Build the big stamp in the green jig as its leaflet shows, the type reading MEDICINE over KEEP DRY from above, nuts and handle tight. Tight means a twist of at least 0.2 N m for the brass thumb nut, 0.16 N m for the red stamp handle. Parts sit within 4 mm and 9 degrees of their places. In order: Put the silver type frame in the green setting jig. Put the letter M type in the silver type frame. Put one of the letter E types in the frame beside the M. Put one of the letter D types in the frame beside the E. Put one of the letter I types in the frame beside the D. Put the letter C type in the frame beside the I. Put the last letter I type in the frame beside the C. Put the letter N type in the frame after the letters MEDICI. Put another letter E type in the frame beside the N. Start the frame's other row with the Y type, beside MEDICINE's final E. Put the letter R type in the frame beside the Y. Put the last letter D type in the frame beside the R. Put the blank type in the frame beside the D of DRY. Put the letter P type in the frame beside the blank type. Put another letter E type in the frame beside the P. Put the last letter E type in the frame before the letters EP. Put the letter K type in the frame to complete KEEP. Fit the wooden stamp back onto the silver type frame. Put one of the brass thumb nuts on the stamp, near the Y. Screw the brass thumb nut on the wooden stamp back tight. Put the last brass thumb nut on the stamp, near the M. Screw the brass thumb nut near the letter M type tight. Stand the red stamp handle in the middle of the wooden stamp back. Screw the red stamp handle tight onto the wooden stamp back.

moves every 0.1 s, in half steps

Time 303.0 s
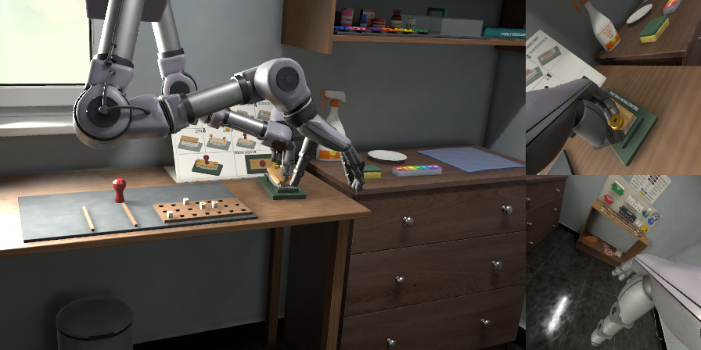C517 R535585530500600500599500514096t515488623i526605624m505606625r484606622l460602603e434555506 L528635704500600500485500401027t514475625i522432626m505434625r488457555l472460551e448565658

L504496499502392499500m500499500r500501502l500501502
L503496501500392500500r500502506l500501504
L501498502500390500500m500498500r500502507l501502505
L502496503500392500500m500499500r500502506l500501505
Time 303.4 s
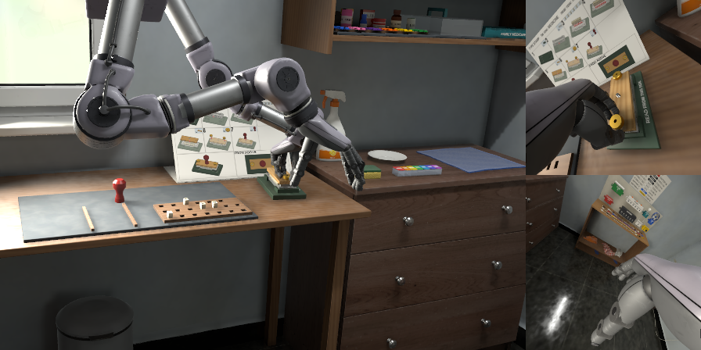C517 R535585530500600500599500514096t515488623i526605624m505606625r484606622l460602603e434555506 L528635704501600500569500428028t514475625i522432626m505432625r489459562l473462555e472556661

L501496502501422502500r500501504l500501504
L501496502501468502500t501499500r500500503
Lr500500502l500500502
Ll500500501
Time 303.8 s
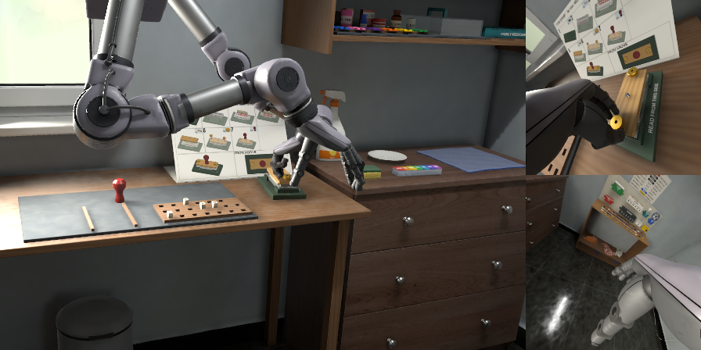C517 R535585530500600500599500514096t515488623i526605624m505606625r484606622l460602603e434555506 L528635704500600501584501446027t515475625i522432626m505432625r489460565l473462559e483548665

Lr500500501
hold
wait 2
L503498501
hold
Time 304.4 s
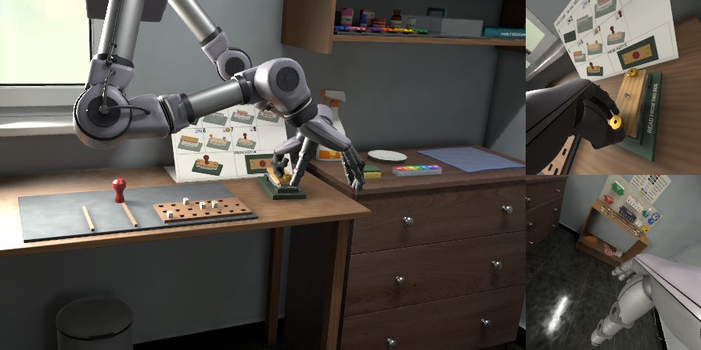C517 R535585530500600500599500514096t515488623i526605624m505606625r484606622l460602603e434555506 L529635704500600500584500446027t515474625i522432626m505432625r489460566l473462559e484548665

L500500500
hold
Lt500497500i500503500m500502500
L500500500500504500500t500495500i499506500m500505500
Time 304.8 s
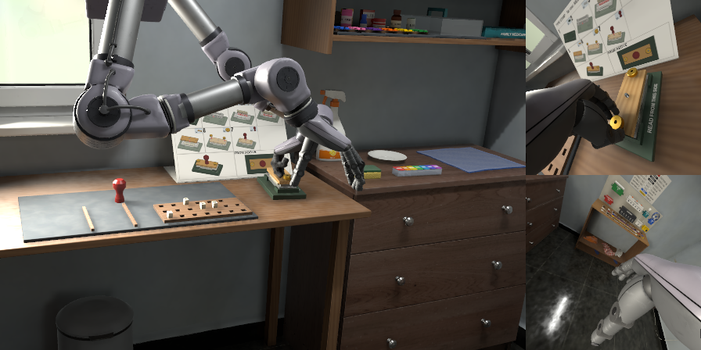C517 R535585530500600500599500514096t515488623i526605624m505606625r484606622l460602603e434555506 L528635704500600500584500446026t515474625i522433626m505433625r489460566l473462559e483548665

L500500500500510500500t500495500
L500502500500520500500t500500499i499506500m500505500
L500502500500538500500t500496499i500503499m500501500
L499502498499570498500t501487497i500506498m500504498r500500498l500500499
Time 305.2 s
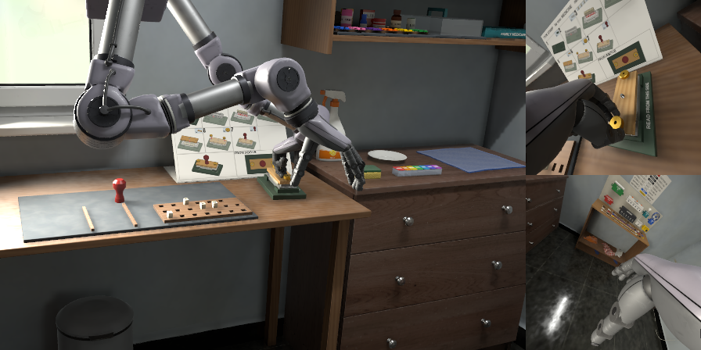C517 R535585530500600500599500514096t515488623i526605624m505606625r484606622l460602603e434555506 L529635704500600500569500427021t515472625i522437626m505437626r489460566l473462559e478552663

L499502498499596498500t501478493i499509496m500507496r500500497l500500497
L497502499500606500500t502476492i499512496m500510496r500500497
L497500499500610500500r500500497l500500498
L497500499502610499500i499512496m500510496r500500497l500500498
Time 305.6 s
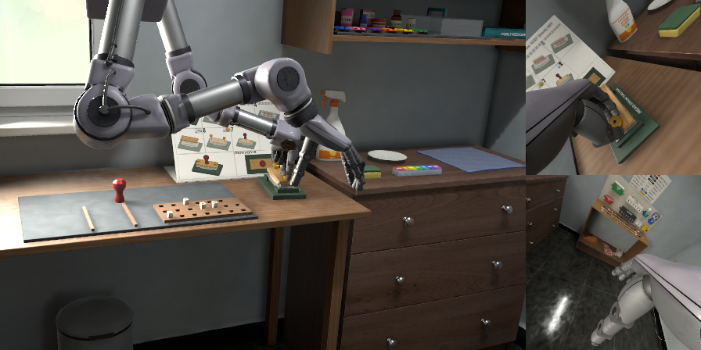C517 R535585530500600500599500514096t515488623i526605624m505606625r484606622l460602603e435555506 L529635704499600499496499400018t516470624i522437625m505437625r489460562l473462556e455563658

L497502499502610499500t501478492r500500497l500500498
L497500499499608498500r500500497l500500498
L496500501499606498500
L497500502501606497500r500499497l500499498
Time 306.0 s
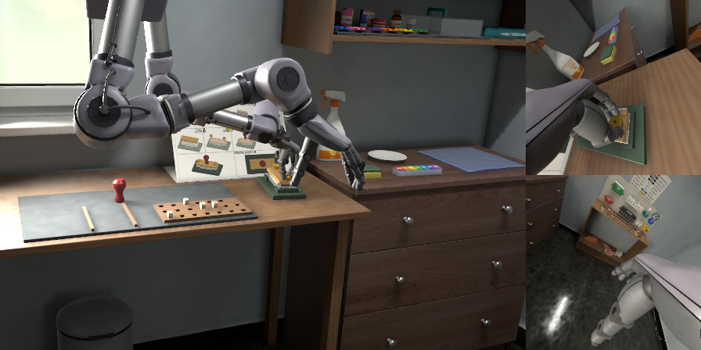C517 R535585530500600500599500514096t515488623i526605624m505606625r484606622l460602603e435555506 L528635703499600500432499427018t515470624i522437625m505437625r489460559l473462554e437566662

L497500502499602498500
L497500502499598498500
L498500504499596498500i499513496r500499499l500499498
L499500503497598499500
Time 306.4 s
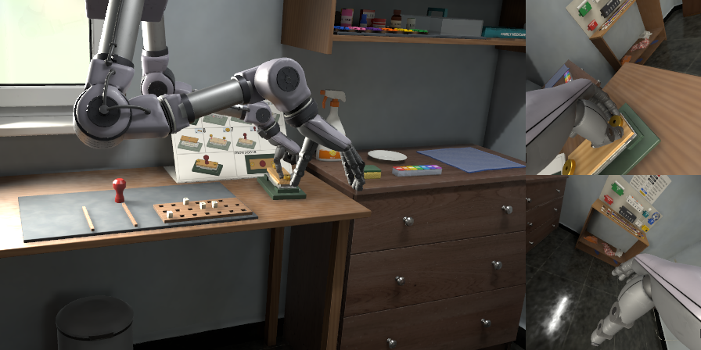C517 R535585530500600500599500514096t515488623i526605624m505606625r484606622l460602603e434555506 L528635704500600501400500503018t515469624i522437625m505436625r488458556l472461552e431565676

L499500503498600501500
L499500503498604501500
L499500503498608501500
L499500503496608501500
